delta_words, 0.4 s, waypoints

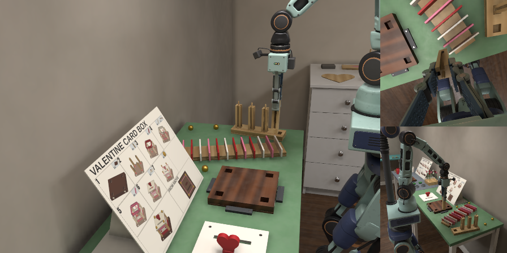R 281 417 1117, -2 100 -1, 39 2 92, 23. Base. Camera 1464, -2 40 92, 100 6 0

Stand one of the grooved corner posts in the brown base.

R left 43 down 34 near 134 tipnear 1 ccw 4 tipleft 1 close 21 B500500500
